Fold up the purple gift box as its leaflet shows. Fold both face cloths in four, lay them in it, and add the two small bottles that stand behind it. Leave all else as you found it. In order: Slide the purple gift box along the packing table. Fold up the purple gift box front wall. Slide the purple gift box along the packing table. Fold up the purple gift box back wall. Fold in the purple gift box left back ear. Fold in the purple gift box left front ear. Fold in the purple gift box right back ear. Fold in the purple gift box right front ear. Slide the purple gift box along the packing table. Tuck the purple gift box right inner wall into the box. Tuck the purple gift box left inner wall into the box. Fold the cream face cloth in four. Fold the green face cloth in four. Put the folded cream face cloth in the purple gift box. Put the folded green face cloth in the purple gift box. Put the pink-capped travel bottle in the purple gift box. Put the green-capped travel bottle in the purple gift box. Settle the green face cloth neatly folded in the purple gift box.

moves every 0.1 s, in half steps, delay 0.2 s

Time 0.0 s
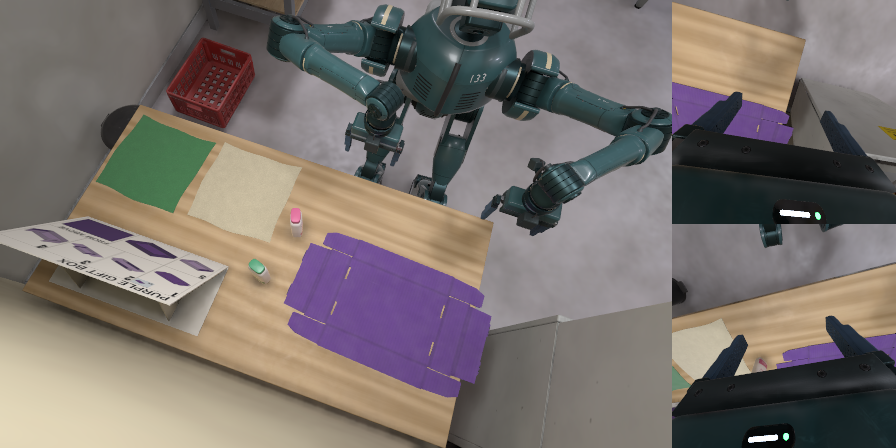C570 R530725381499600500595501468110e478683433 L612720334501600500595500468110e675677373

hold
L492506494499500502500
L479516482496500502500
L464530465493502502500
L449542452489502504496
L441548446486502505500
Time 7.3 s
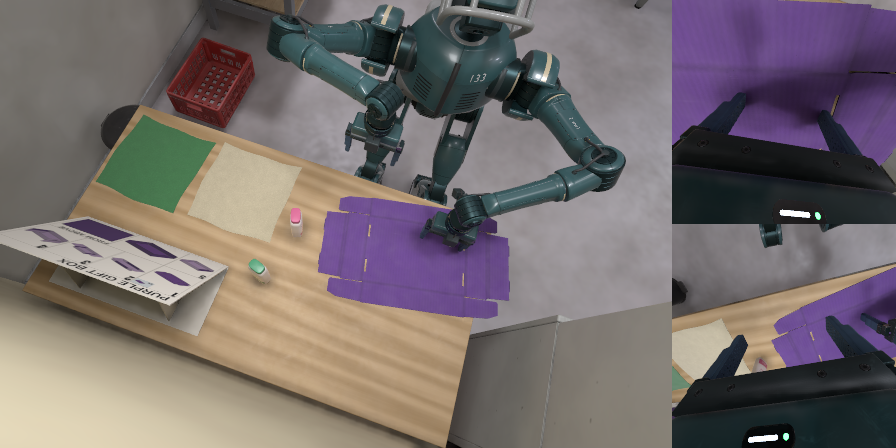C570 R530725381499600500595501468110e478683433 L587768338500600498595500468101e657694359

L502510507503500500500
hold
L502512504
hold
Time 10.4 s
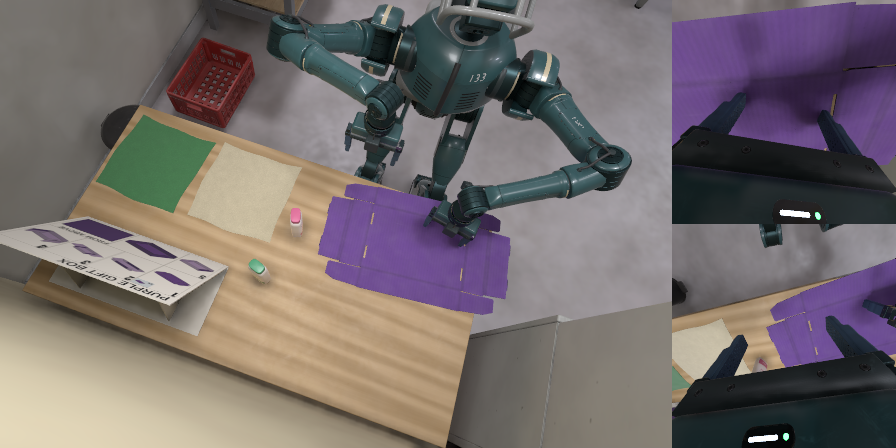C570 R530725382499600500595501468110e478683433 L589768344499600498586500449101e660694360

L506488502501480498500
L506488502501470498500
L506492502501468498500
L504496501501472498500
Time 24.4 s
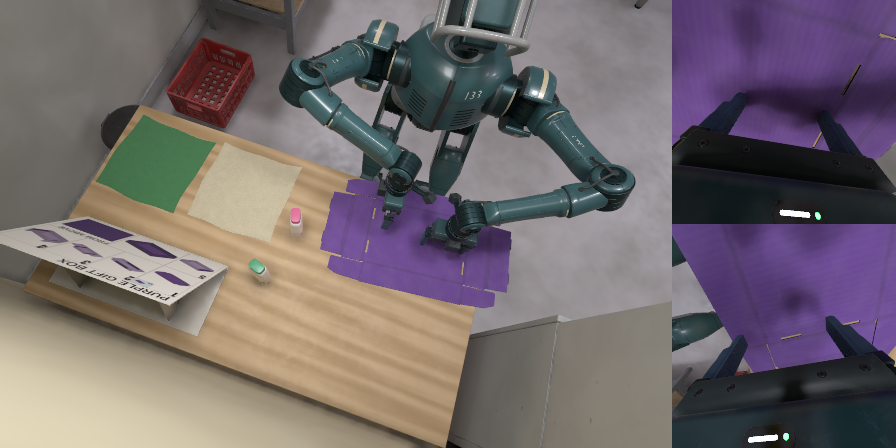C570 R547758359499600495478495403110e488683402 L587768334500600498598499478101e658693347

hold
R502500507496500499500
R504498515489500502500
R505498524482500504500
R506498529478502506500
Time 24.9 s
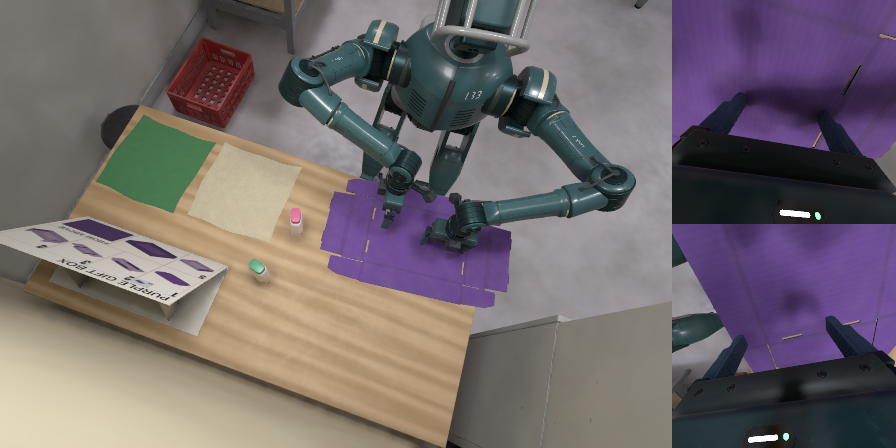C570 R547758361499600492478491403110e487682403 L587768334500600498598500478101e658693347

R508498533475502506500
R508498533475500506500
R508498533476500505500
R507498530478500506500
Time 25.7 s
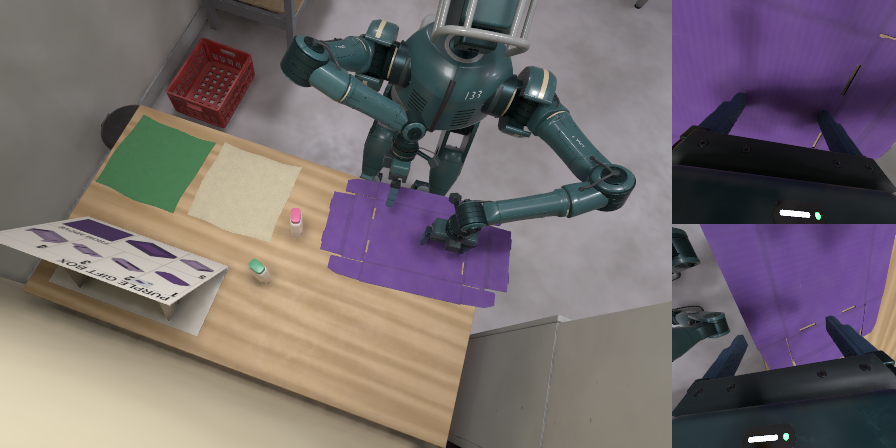C570 R550758372491592461480460411110e489673408 L587768334500600498598500478101e658693347

R498534483e507516480
R496530485
R498522489
R499516492
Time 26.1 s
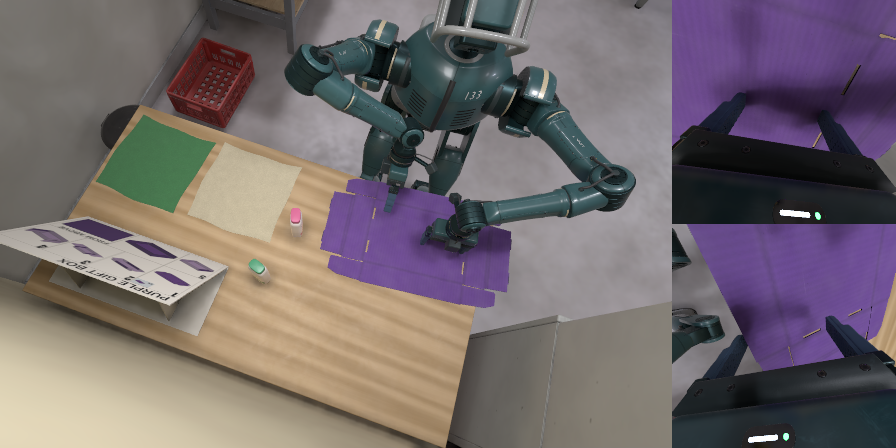C570 R549766370491591459480458411110e492676403 L587768334500600498598500478101e658693347

R499508494
hold
hold
hold
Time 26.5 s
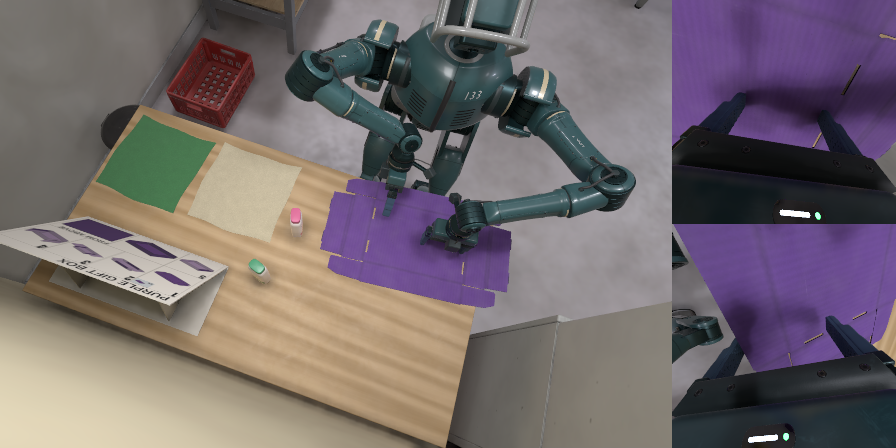C570 R549768368491591459480458411110e492678402 L587768334500600498598500478101e658693347

hold
R500498500
R500492500
R500486500
R501484498
R501484498
R500482497
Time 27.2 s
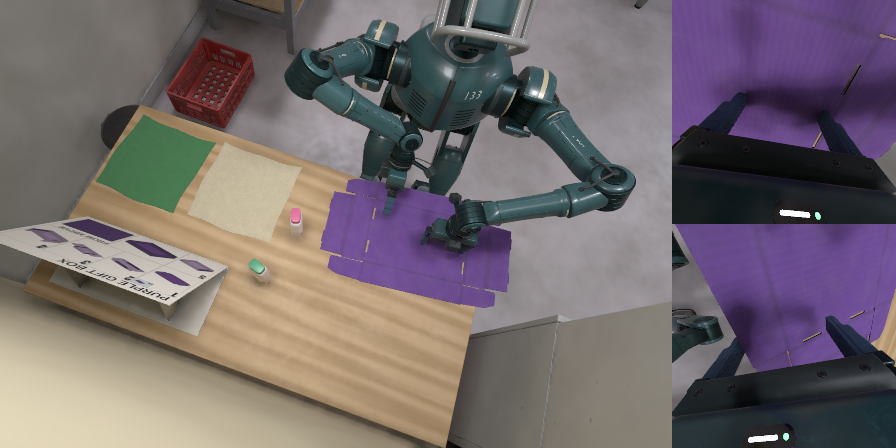C570 R549766369491591459480458411110e491677403 L587768334500600498598500478101e658693347

R500480497
R500478497
R500478493497500500500
R499480492
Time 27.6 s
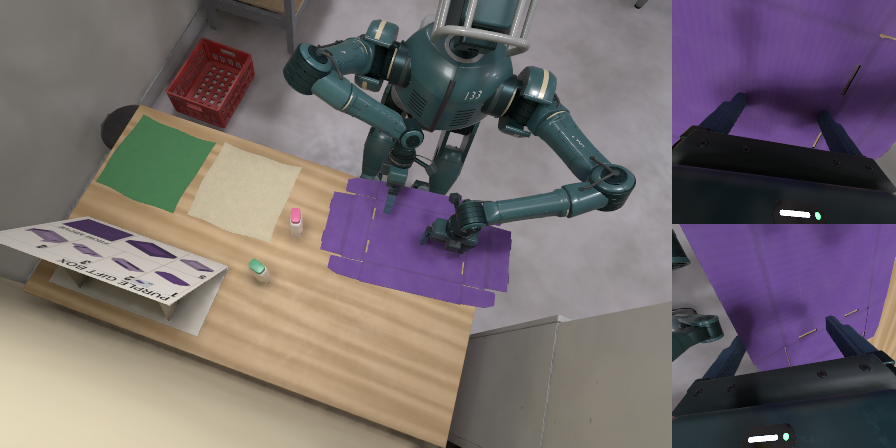C570 R549763369491591459480458411110e491675405 L587768334500600498598500478101e658693347

R500480487
R496480485
R498480483
R499484484 L506522509
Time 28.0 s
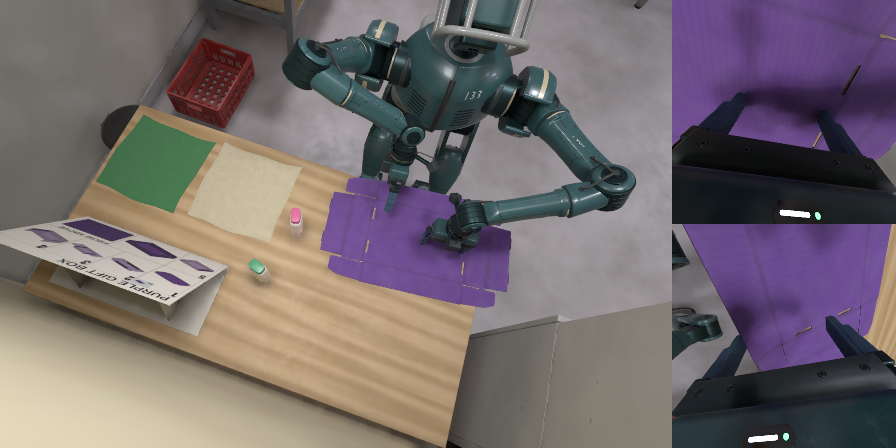C570 R549759368490591459480458411110e490674407 L587768334500600498598500479101e658693347

R501488486e501492506
R501490486e501492506
hold
hold
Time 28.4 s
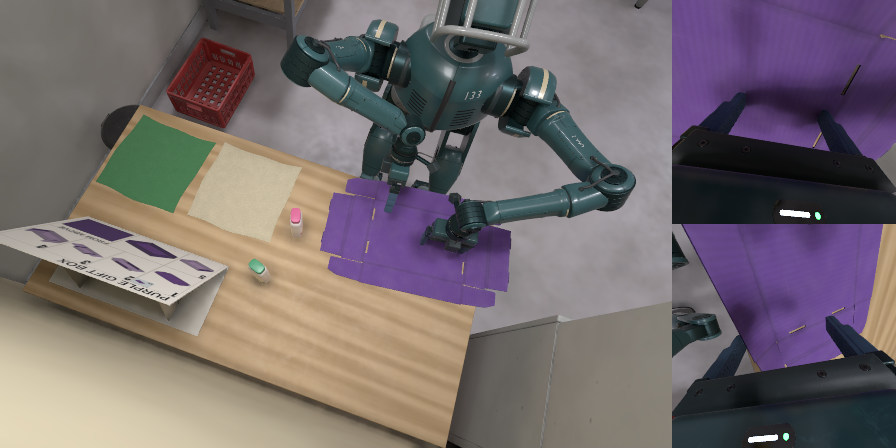C570 R548757367490591459481458411110e489673408 L587768334500600498598500479101e658693347

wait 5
L506524509
L506528509
L506532509
hold
hold
L506534509
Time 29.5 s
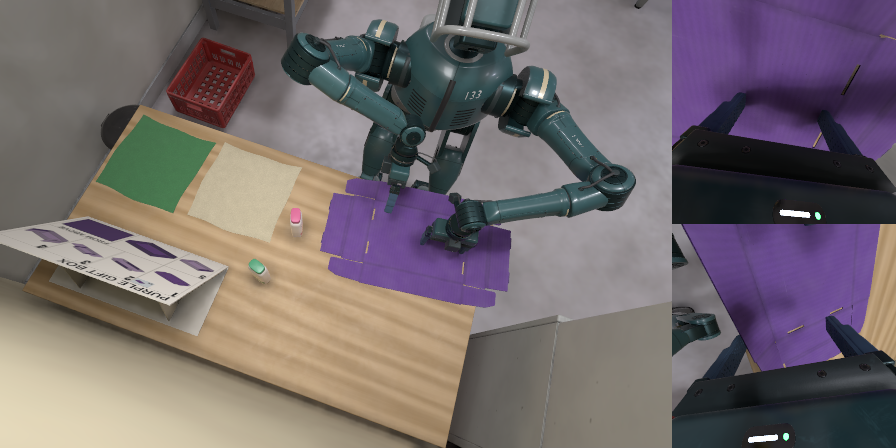C570 R548756366490591459481458411110e490672408 L587768334500600498598499479101e658693347

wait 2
R500494490
R500490487
R499486484
R499484482
R498484479
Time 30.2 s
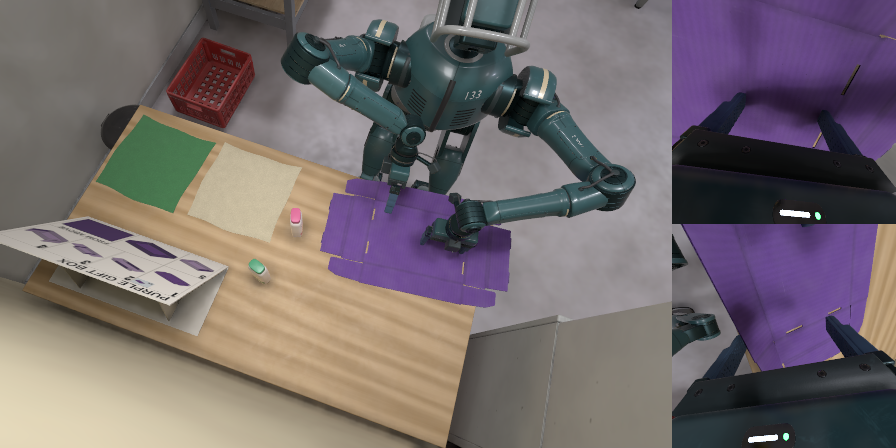C570 R548755365490591459481458411110e489672409 L587768334500600498598499479101e658693347

R498486479
R498488476
R496488475
R496490475
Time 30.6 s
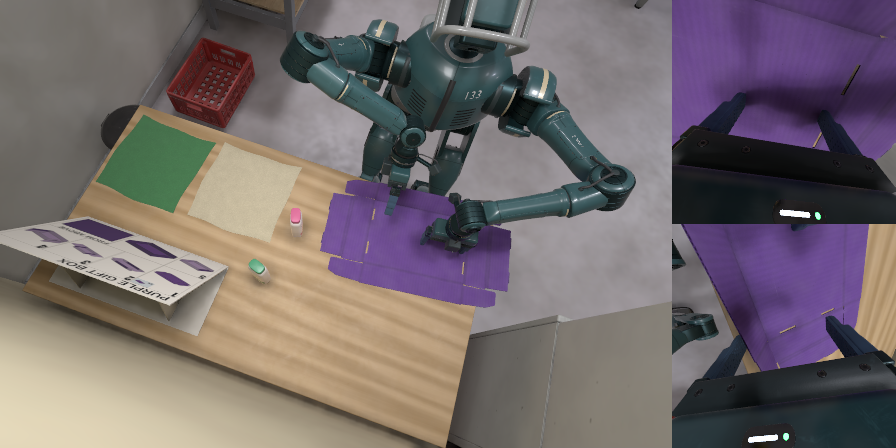C570 R547753363490591459481458411110e489672409 L587768334500600498598499479101e658693347

R496494475
R496496475
R496498475
R497498478
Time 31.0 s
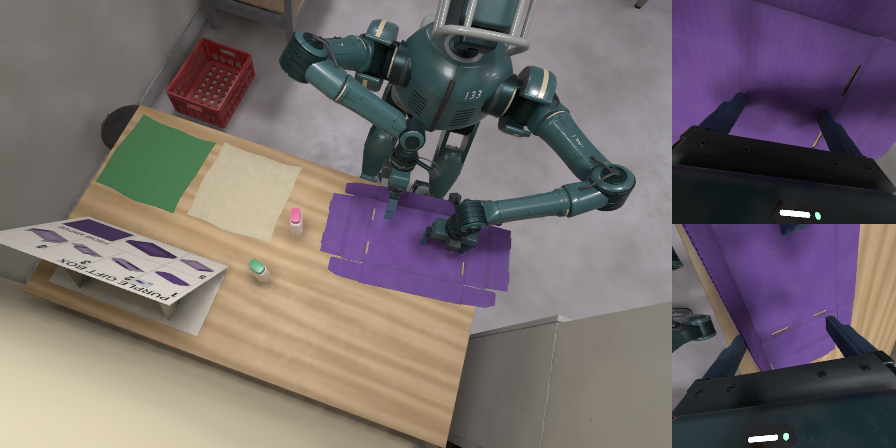C570 R546751359490591460480458411110e488672409 L587768334500600498598499479101e658693347

R498500483
hold
R500502490
hold
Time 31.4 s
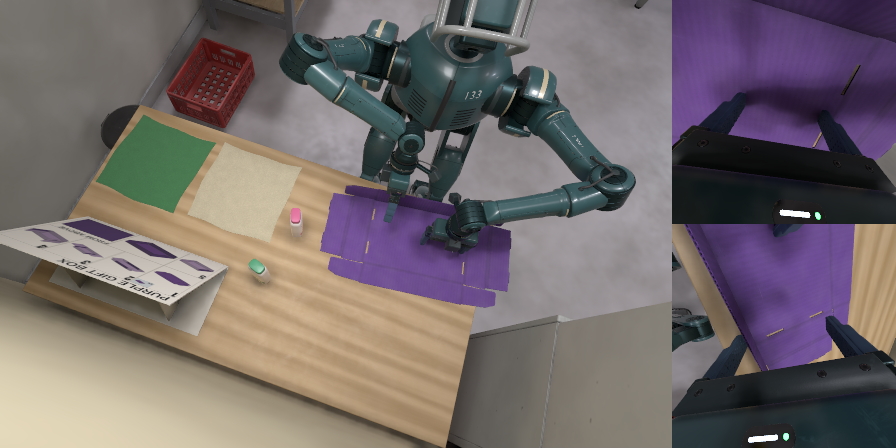C570 R546750357490591460480458411110e488673409 L587768334500600498598499479101e658693347

hold
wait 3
R500502487
R498502483
R497504478
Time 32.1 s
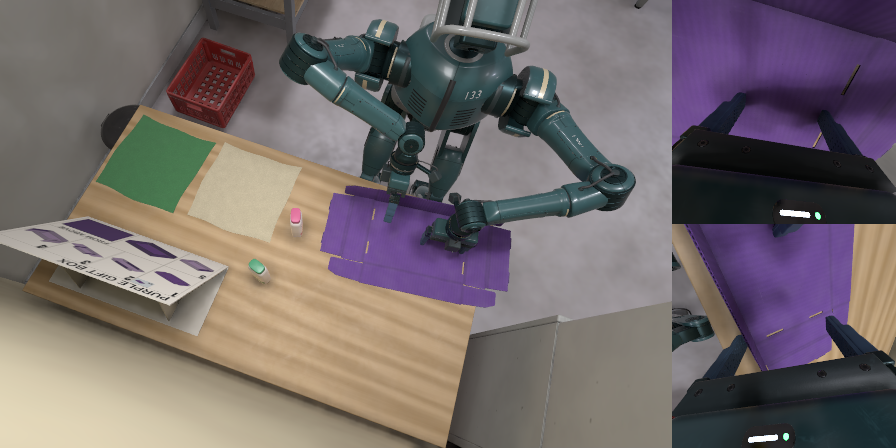C570 R546750357490591459480458411110e488673409 L587768334500600498598499479101e658693347

R496506475
R495508474
R495510474
R495512476
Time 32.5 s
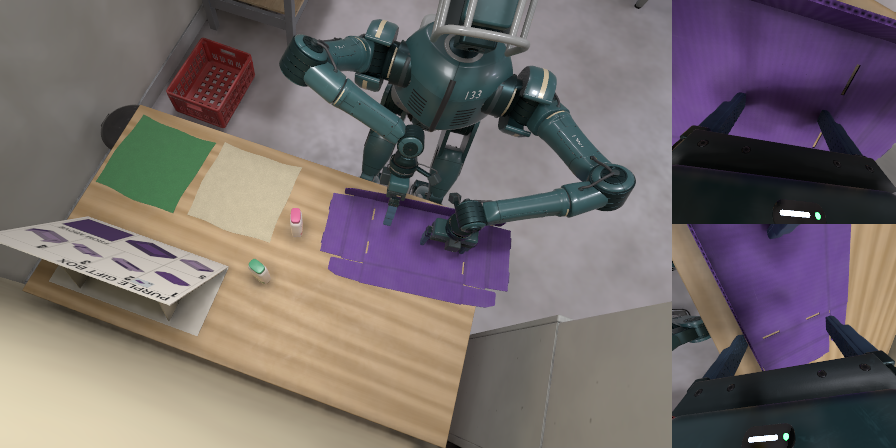C570 R546750355491591459480458411110e488674408 L587768334500600498598499479101e658693347

R496512479
R496510485e505500496
R497508488e504498498
R497508490e502500497
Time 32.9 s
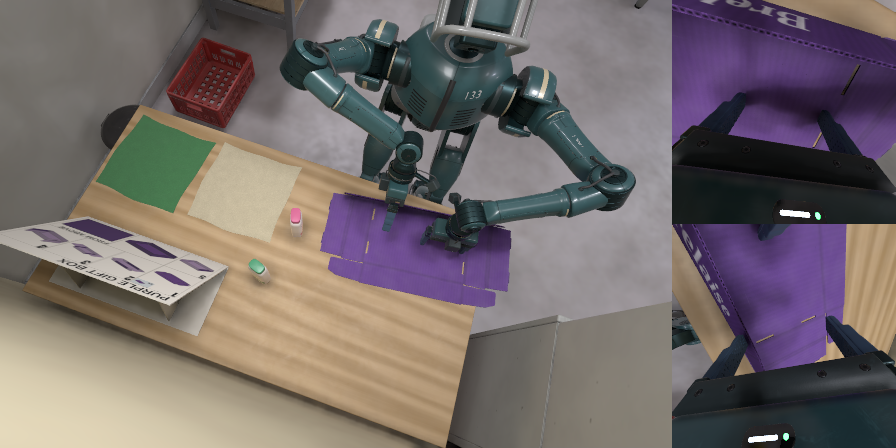C570 R545751351491591459480458411110e489675407 L587768334500600498598499479101e658693347

Re501500498
hold
hold
hold
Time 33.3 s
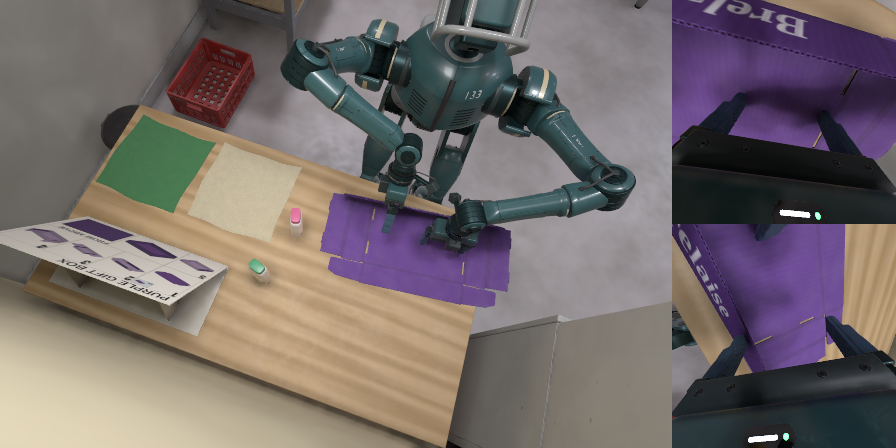C570 R545752350491591459480458411110e489675407 L587768334500600498598499479101e658693347

R500502497
R500498503
R502492507
R503486510
R502482511
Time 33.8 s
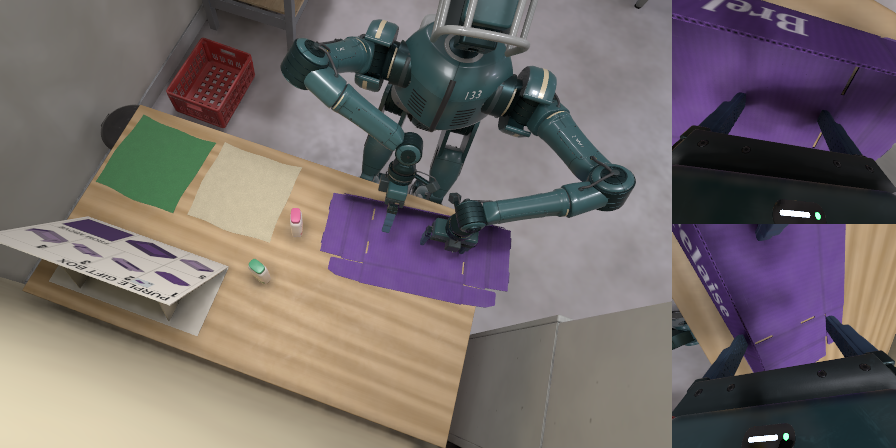C570 R545751351491591459480458411110e489674407 L587768334500600498598499479101e658693347

R502482511
R502482511
R503486510500500500500
R502490507
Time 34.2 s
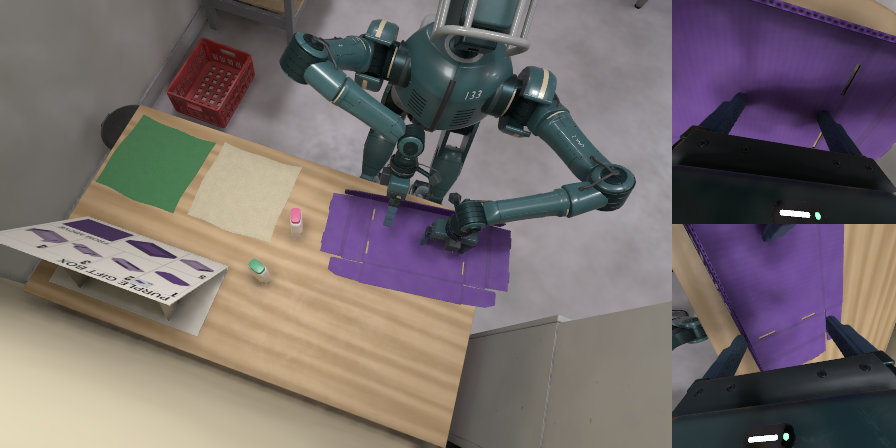C570 R546747355491590459480457412110e488672410 L587768334500600498598499479101e658693347

R502494504
hold
hold
R501502498
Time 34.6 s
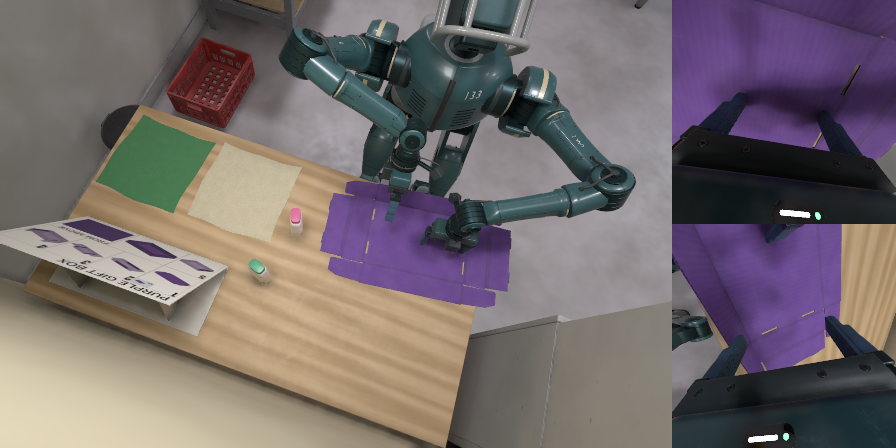C570 R546745356491590458480457412110e488671411 L587768334500600498598499479101e658693347

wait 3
R500502497
hold
hold
R500502503
R503502510
R505502516
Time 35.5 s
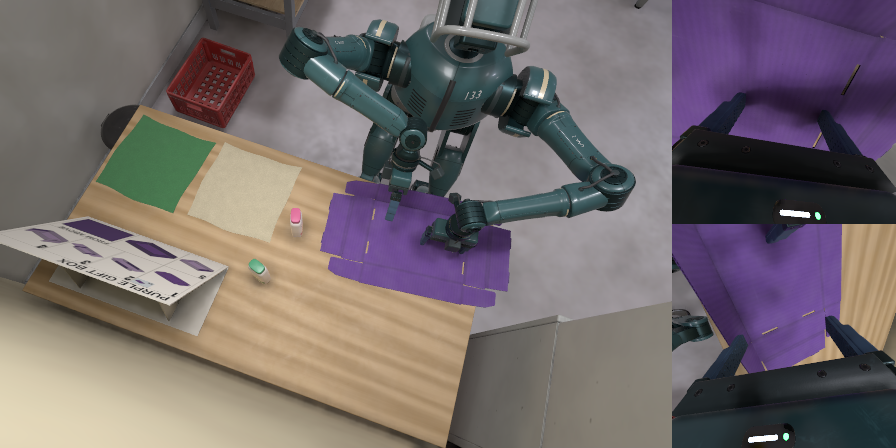C570 R546745357491590458480457412110e488671411 L587768334500600498598499479101e658693347

R506502522
R505502524501500498500
R506504525
R506510522
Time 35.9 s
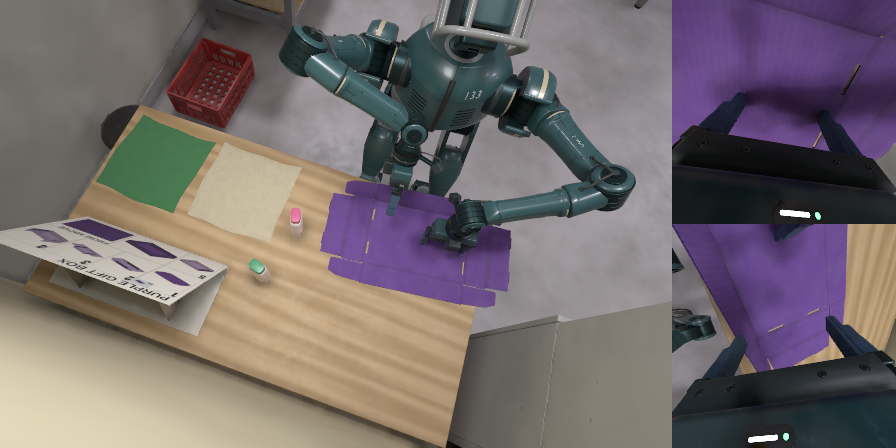C570 R547745361491590458480457412110e488670412 L587768334500600498598499479101e658693347

R505518516
R503524512
R501526506e508500493
R500526497
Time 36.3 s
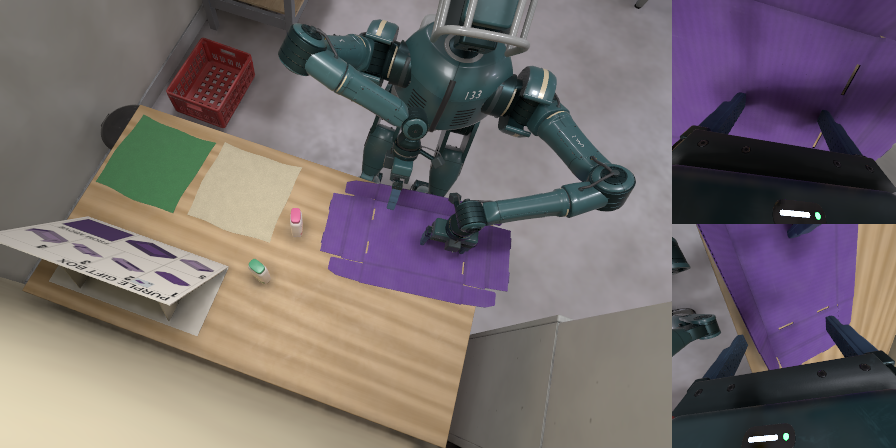C570 R548748366491591459480458412110e488670412 L587768334500600498598499479101e658693347

R497522488
R496514479
R495502474
R495494474
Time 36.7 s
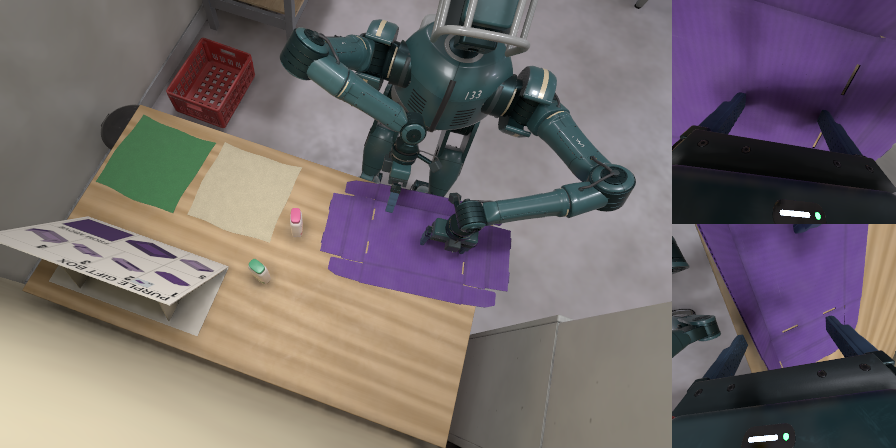C570 R548752364491591459480458412110e489671410 L587768334500600498598499479101e658693347

R493492472
R493494470
R493496470
R493500470
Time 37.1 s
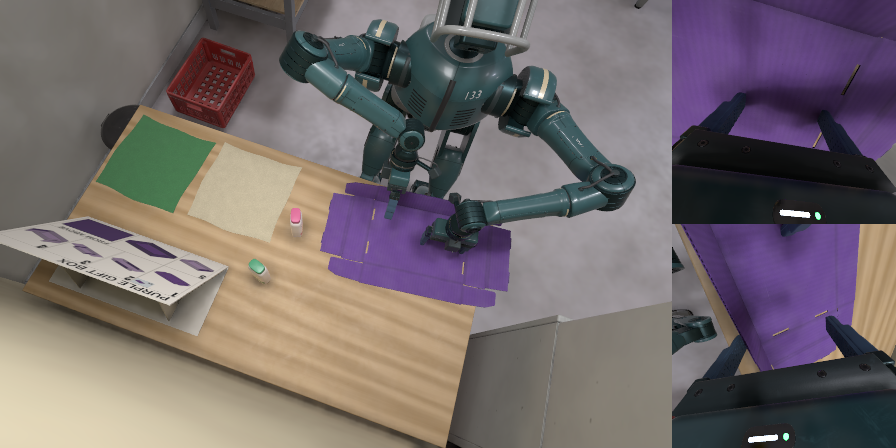C570 R547751359491591459480458411110e488672410 L587768334500600498598499479101e658693347

R493504470
R493508470
R493512470
R494516471
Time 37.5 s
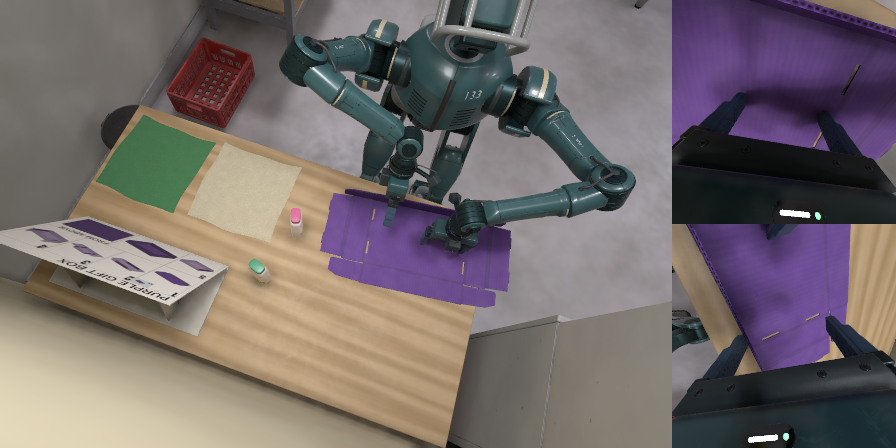C570 R546751354491591460480459411110e488674408 L587768334500600498598499479101e658693347

R494520471
R495522474
R495524476
R496526479
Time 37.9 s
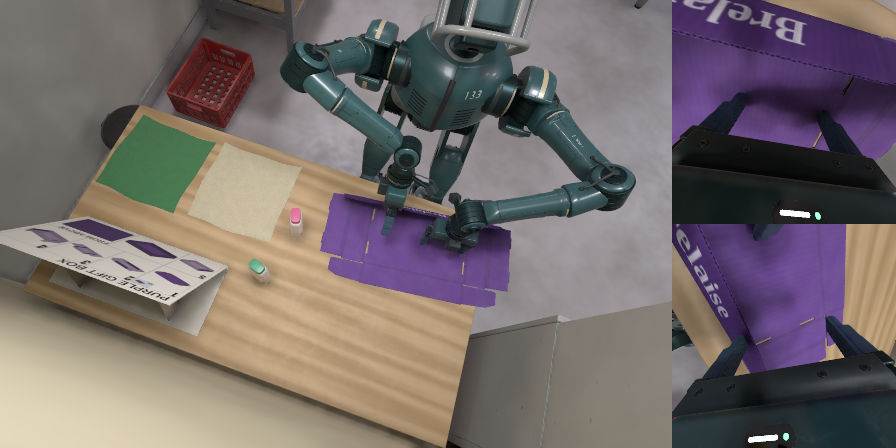C570 R544754348491591460480459411110e489677405 L587768334500600498598499479101e658693347

R496528482e508506489
R495528484
R496528485
hold
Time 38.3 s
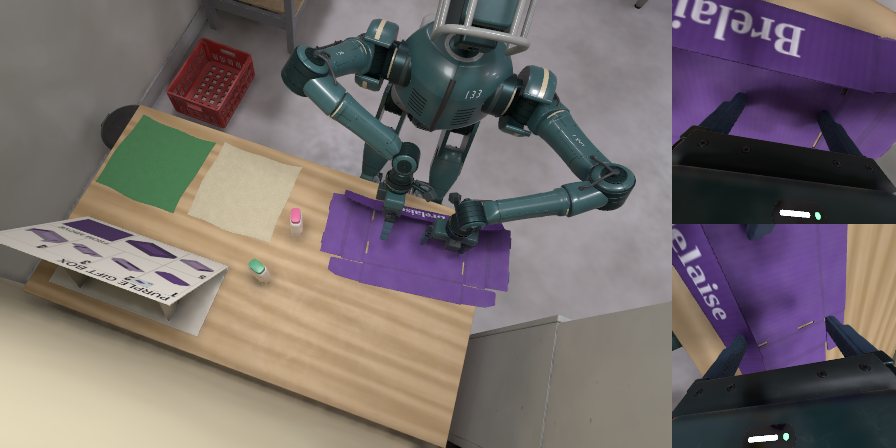C570 R544756347492592461480460410110e490677404 L587768334500600497598500479101e658693346

R497524488 L506536509
R497524488
hold
hold
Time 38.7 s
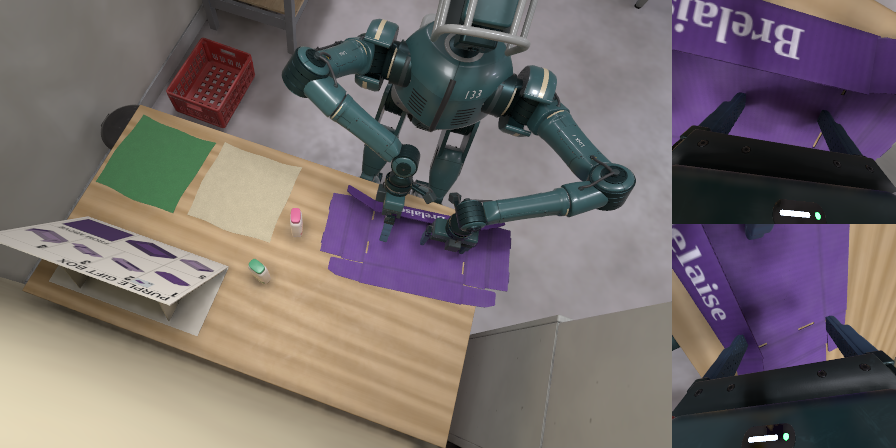C570 R544756346492592462480461410110e490678404 L587768334500600497598499479101e658693346

hold
hold
hold
hold
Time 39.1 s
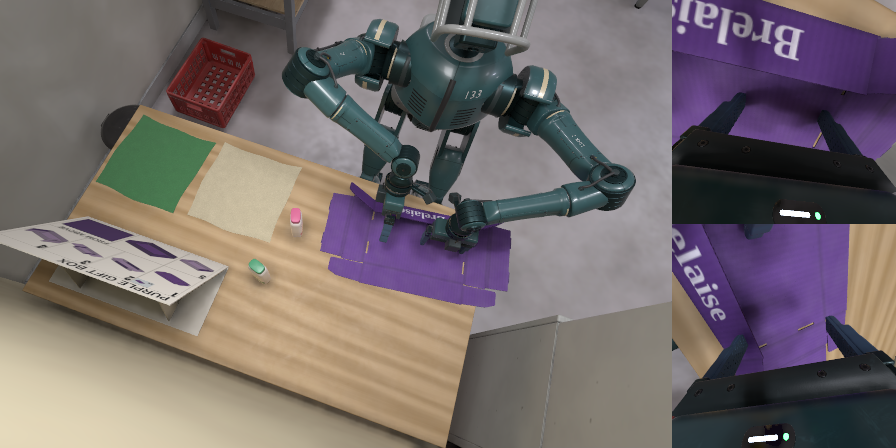C570 R544757346492592461480461410110e490678404 L587768334500600497598499479101e658693347

hold
R498512493
R498504496
R500492500
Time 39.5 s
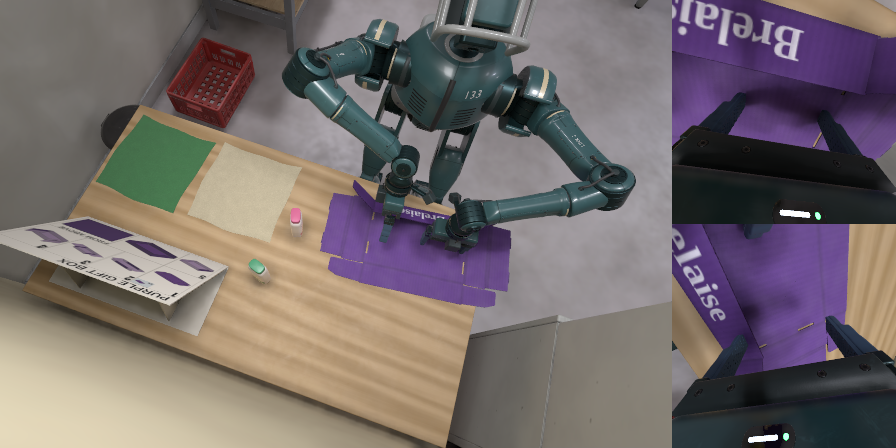C570 R544757346492592461480460410110e490678403 L587768334500600498598499479101e658693347

R500480503
R501472506 L506534509
R502472507
R503474502
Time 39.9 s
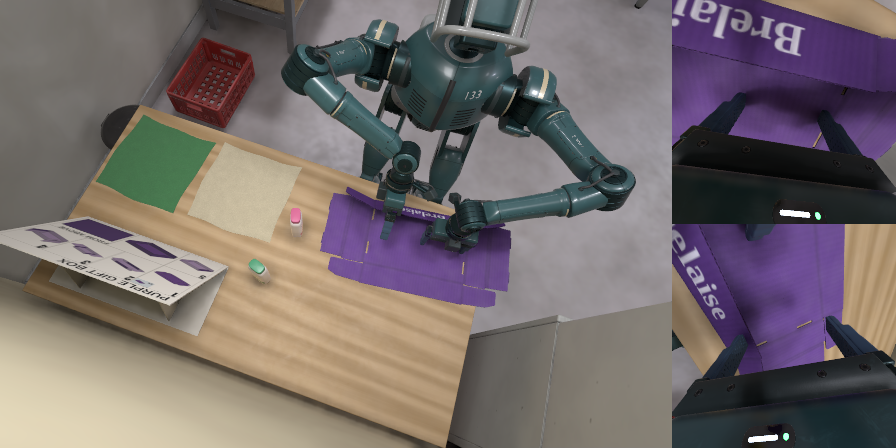C570 R544753347491591460480459411110e489677405 L587768334500600498598499479101e658693347

R501476498
R499480494
R498488496
R500496497
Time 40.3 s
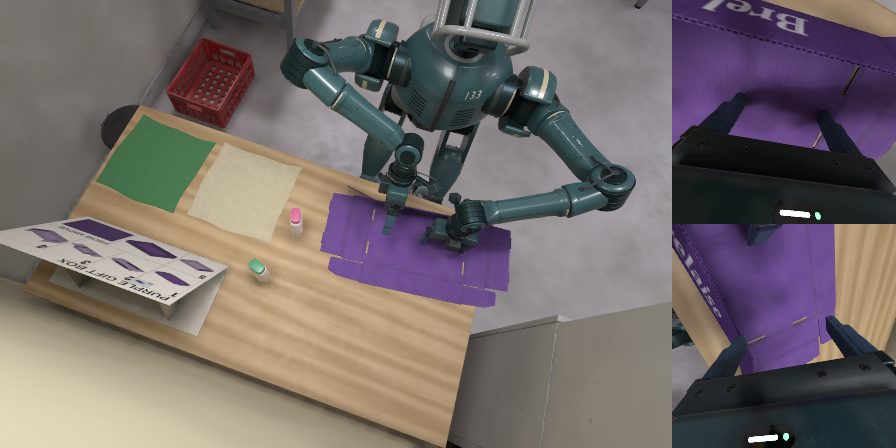C570 R544747348491591459480458411110e489674408 L587768334500600498598499479101e658693347

R501500498
hold
hold
R498506486506500499500
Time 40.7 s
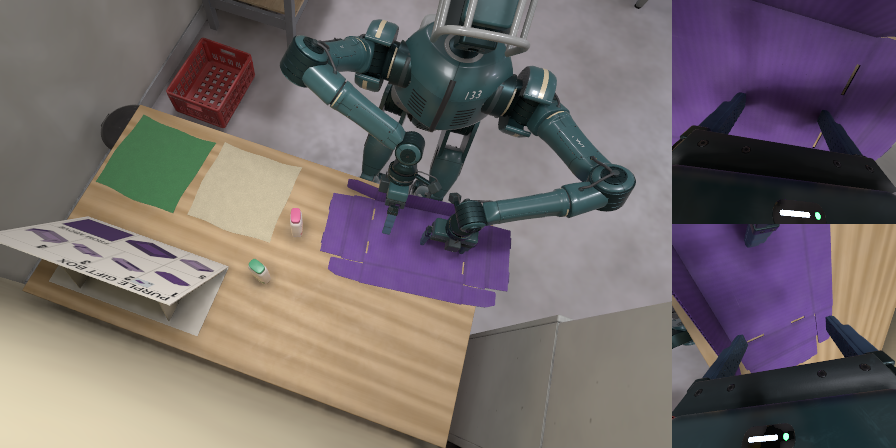C570 R544746348491591459480458412110e489674408 L587768334500600498598499479101e658693347

R496510472511500498500
R494516455518500496500
R492520444522498494500
R491522438522498494500
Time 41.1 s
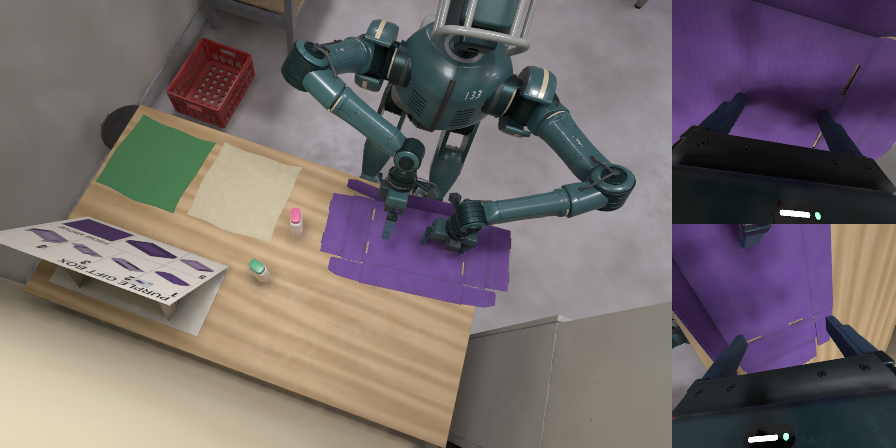C570 R544748344492593464479463409110e489675406 L587768334500600498598499479101e658693347

R491520438524500495500
R491520438524500495500
R491522438522500494500
R490530443522500494500
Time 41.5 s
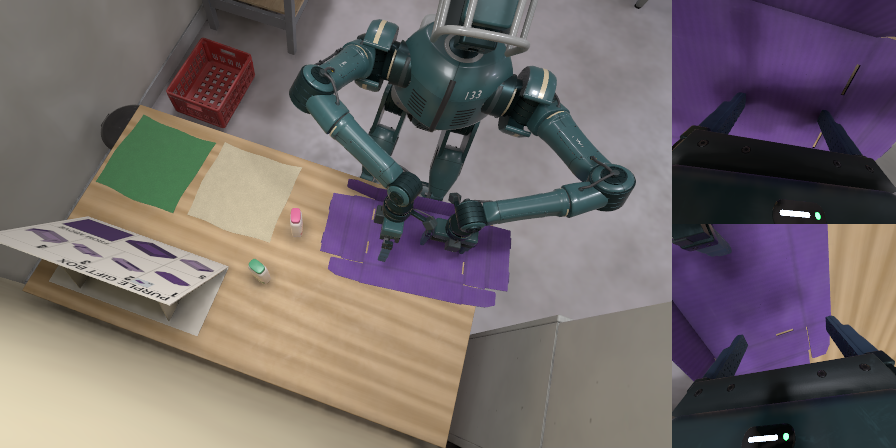C570 R541752330496598483479483404110e495685395 L587768334500600498598499479101e658693347

R490538450521500496500
R492544464518500496500
R495546476512500497500
R498540486508500499500
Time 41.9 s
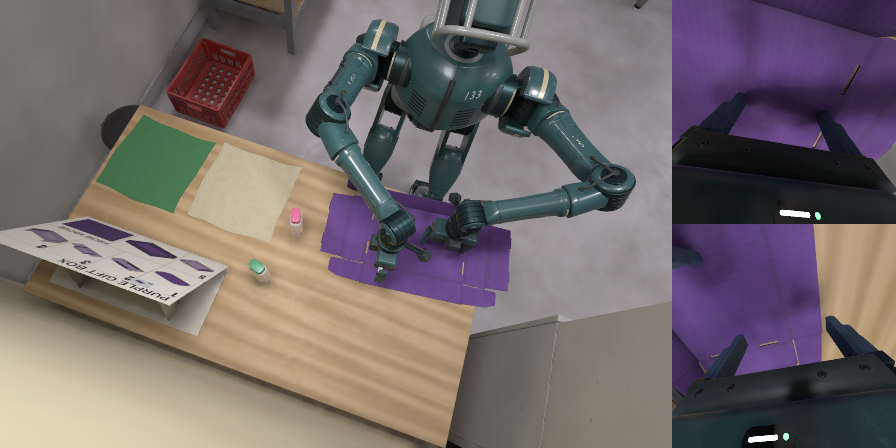C570 R540758321499600497479497402110e503693388 L587768334500600498598499479101e658693347

R499528492506500499500
R498516496503500500500
hold
hold
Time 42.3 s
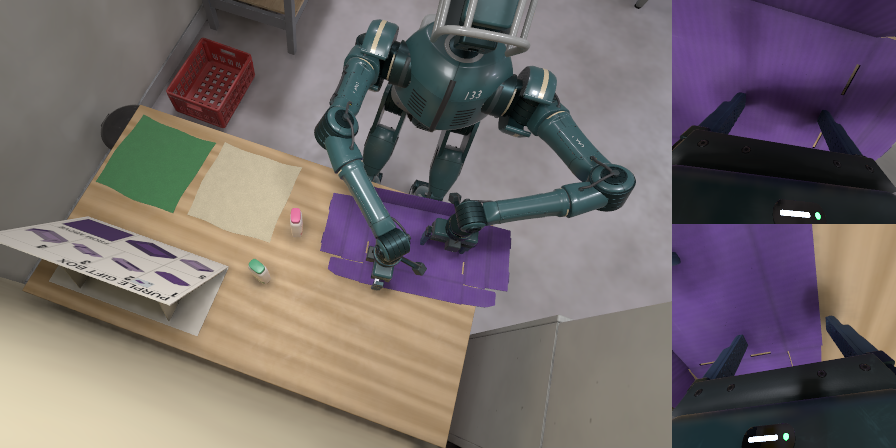C570 R539765319501600504479504402110e508701384 L587768334500600498598499479101e658693347

hold
hold
L504536508
L504538508
hold
L506540509
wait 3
R501506498503498500500
R503508500
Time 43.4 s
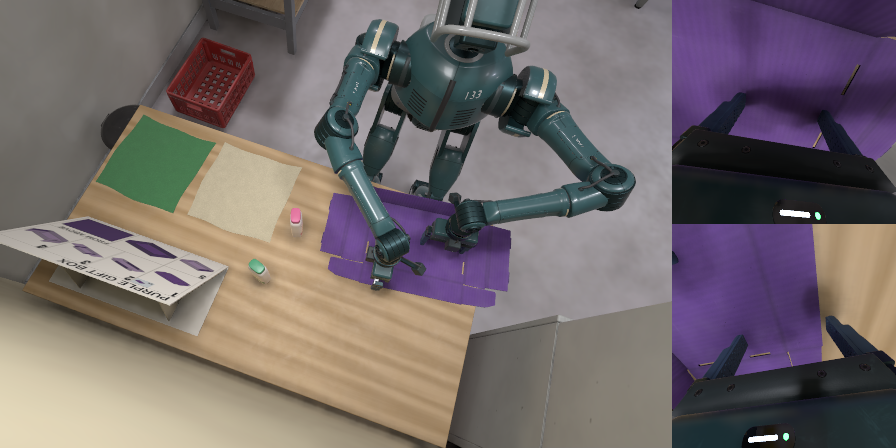C570 R539765319501600504479504402110e508701384 L587768334500600498598499479101e658693346

R502510501503500500500
hold
R498506499
hold
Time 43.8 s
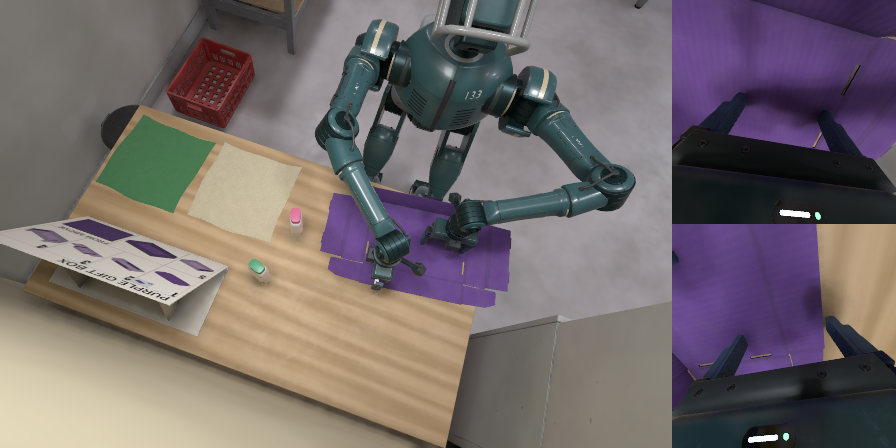C570 R539767319501600505479505402110e508702384 L587768334500600498598499479101e658693346

R500506497
hold
hold
R500504497
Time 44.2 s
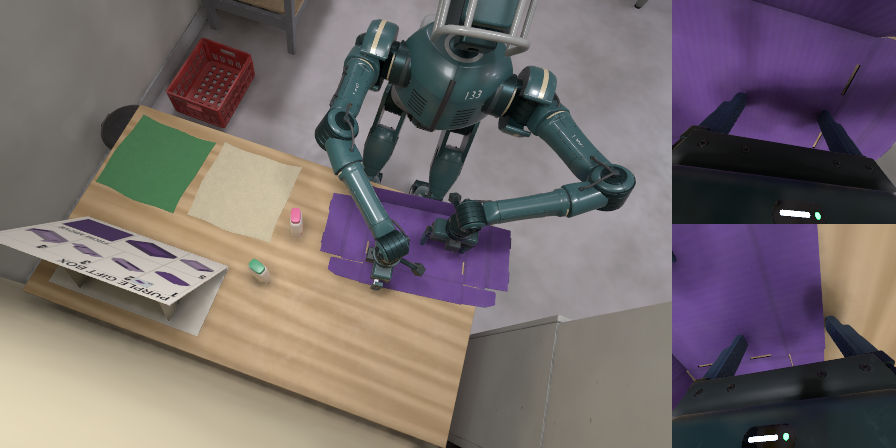C570 R539767319501600505479505402110e508702383 L587768334500600498598499479101e658693346

hold
R501506498
hold
R500506497
hold
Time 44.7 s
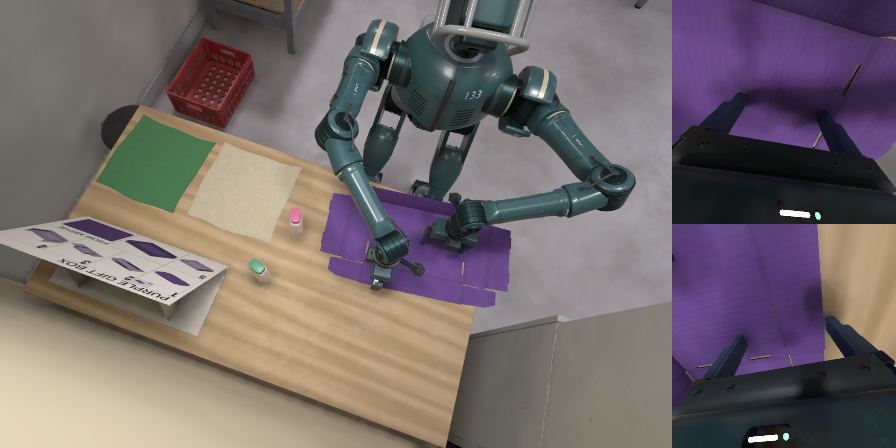C570 R539768319501600505479505402110e508702383 L587768334500600498598499479101e658693346

R500502497
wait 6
R500504500
R500504503
R501504506
R502504507
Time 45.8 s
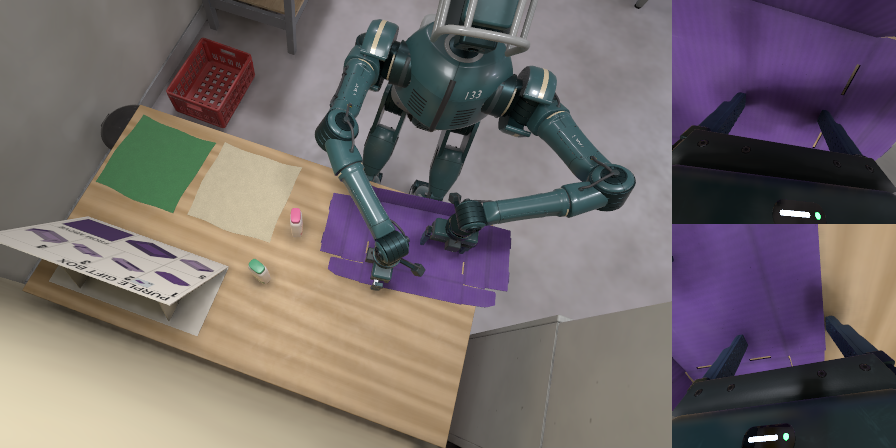C570 R539768319501600505479505402110e508702383 L587768334500600498598499479101e658693346

hold
L505540506
R504504505
hold
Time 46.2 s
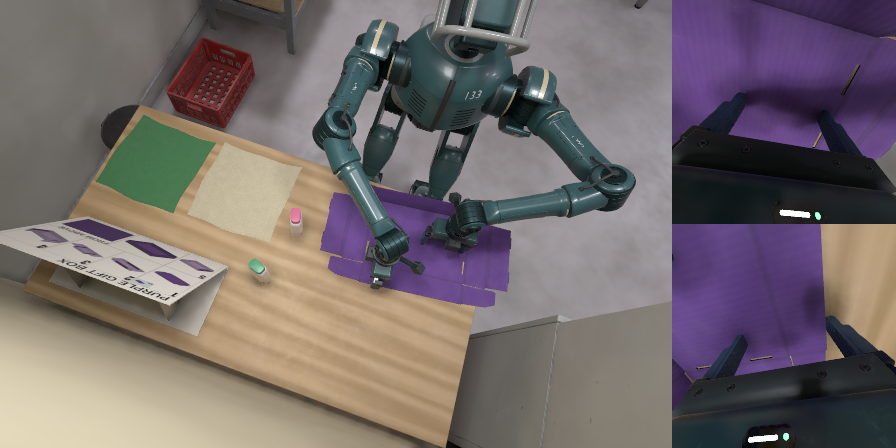C570 R539768320501600504479504402110e507702384 L587768335500600498598500478101e658693346

hold
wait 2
R504504505
hold
hold
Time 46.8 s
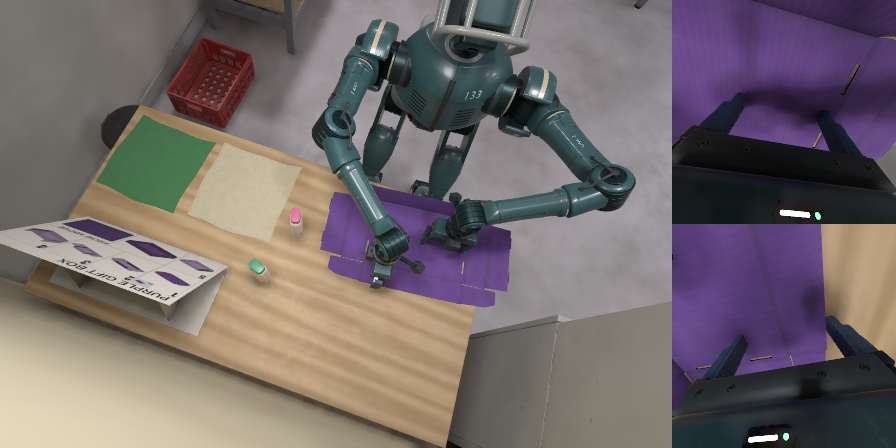C570 R539768320501600504479504402110e506702384 L587768335500600499598499478101e658694346

R505504504
R505504506
hold
R505504506
R507504508
R507502508
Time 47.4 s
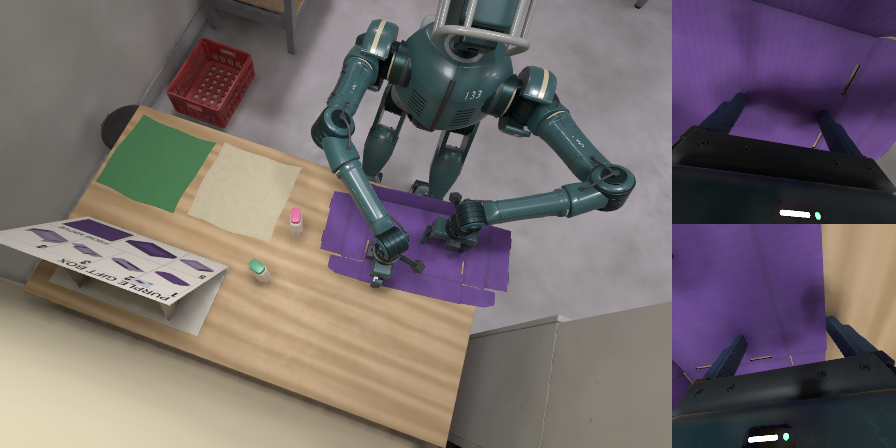C570 R539768321500600504479504402110e506701384 L587768335500600499597499478101e658694346

R505500506
R506496505 L505538504503498500500
R507492508
R508488506
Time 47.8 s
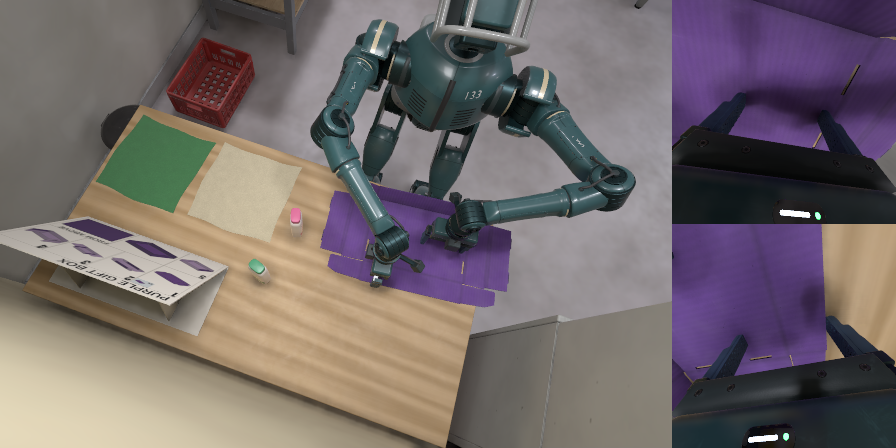C570 R539768321500600504478504402110e505701385 L587768335500600499597499477101e658694346

R508486506
R508486506
R502486504
R500488503
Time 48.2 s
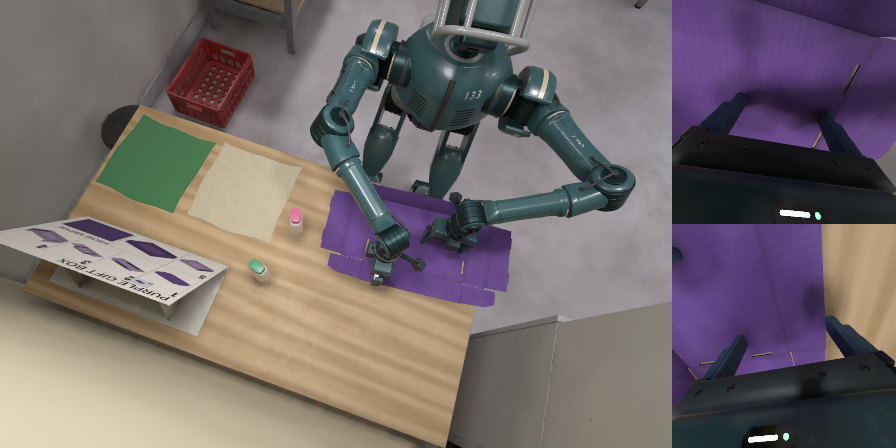C570 R540765322501600505479505402110e505700385 L587768335500600499597499477101e658694346

R501488506
R501488508
R503488510
R503490510
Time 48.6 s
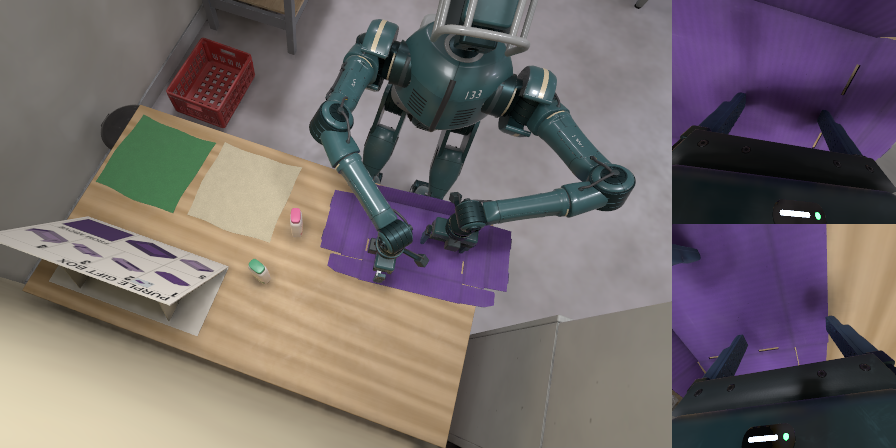C570 R540762324501600505479505402110e504698386 L587768335500600499597499477101e658694346

R503492510
R502494507
hold
hold
